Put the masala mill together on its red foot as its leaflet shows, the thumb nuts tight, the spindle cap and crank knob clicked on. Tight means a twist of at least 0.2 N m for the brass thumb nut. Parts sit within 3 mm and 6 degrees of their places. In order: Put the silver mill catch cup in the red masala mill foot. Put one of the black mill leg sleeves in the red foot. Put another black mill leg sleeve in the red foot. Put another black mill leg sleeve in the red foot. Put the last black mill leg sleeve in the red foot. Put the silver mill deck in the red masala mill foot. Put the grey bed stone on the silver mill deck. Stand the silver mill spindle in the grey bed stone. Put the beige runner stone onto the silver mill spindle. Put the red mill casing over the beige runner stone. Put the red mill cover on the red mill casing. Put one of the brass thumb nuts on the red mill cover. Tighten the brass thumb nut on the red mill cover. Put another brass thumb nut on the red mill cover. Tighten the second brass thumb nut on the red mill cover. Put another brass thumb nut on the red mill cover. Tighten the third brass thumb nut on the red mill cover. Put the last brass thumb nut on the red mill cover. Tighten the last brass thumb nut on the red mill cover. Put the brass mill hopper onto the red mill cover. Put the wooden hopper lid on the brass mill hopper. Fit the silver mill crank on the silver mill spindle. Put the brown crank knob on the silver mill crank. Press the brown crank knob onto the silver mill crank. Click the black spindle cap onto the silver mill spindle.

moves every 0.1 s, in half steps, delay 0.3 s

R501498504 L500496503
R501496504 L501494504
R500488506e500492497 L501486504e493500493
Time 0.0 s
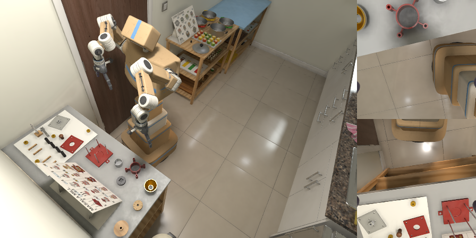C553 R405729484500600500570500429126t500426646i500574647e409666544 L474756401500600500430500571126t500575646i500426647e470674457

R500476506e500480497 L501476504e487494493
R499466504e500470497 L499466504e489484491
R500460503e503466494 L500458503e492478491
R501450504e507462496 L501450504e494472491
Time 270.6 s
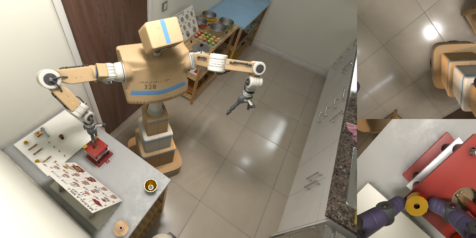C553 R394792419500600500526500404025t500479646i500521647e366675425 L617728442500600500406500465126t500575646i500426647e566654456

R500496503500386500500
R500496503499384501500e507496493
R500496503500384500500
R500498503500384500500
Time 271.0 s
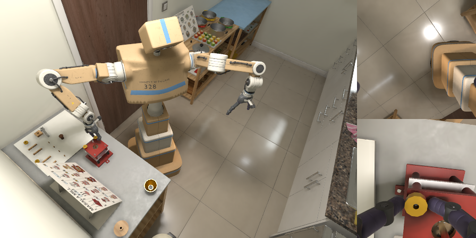C553 R395792419501600500591499459026t500479646i500521647e366674425 L617728442500600500406500465126t500575646i500426647e566654456

R501496501500382500500t500499500e509498492
R501496504500384500500
R501496504500384500500e507496493
R500498503500392500500
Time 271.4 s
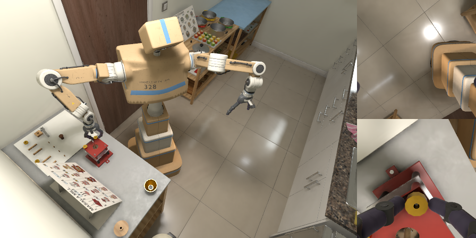C553 R394792419500600500589499545026t500479645i500521647e367674424 L617728442500600500406500465126t500575646i500426647e566654456

R500498503500432500500
R500496503499476499500
hold
hold
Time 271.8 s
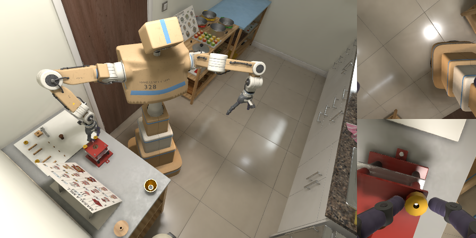C553 R394793419500600501530499595027t500478645i500521647e368673423 L617728442500600500406500465126t500575646i500426647e566654456

R501498504500506500500t500504501i500495500
R503498503500518500500
R501496501500556500500t500504500i500495500e506500494
R500496503500596500500t500502499i500498499
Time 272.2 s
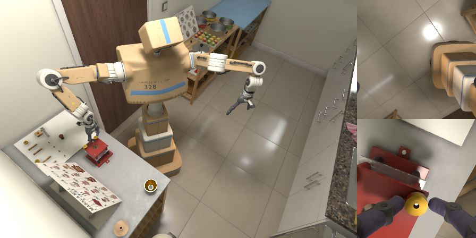C553 R394792419501600500526499597027t500478646i500521647e368673423 L617728442500600500406500465126t500575646i500426647e566654456

R500498503500612500500t500505498i500492497
R500498503500616500500t500510496i500486494
R500496503500618500500t500512496i500483494e500502500
R500496503501616501500i500484494
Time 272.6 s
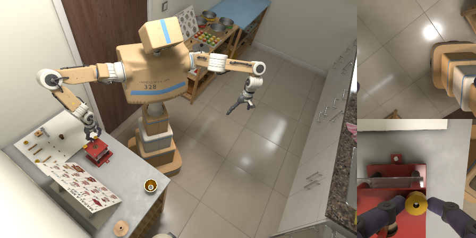C553 R395792419501600500570499572022t500480646i500519647e368673423 L617728442500600500406500465126t500575646i500426647e566654456

R501496504501616501500
R501496504500616500500e497502503
R501496504499618499500
R501496504500616500500
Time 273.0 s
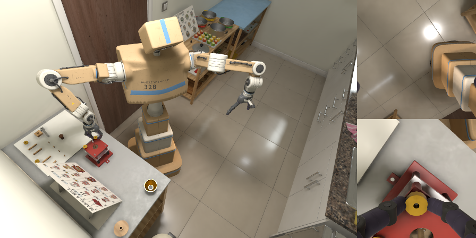C553 R394793418500600500600500492019t500482646i500517646e367674424 L617728442500600500406500465126t500575646i500426647e566654456

R501496504500616500500e497502500
R501496504500618500500
R501496504500614500500
R503496503500608500500e500504500
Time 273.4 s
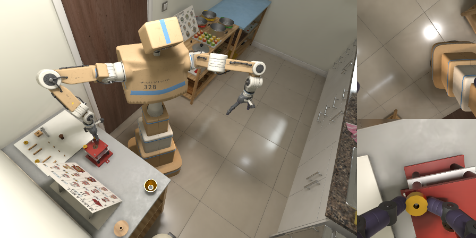C553 R394793419500600500556500417019t500482646i500517646e366675425 L617728442500600500406500465126t500575646i500426647e566654456

R503496503500568500500
hold
hold
hold
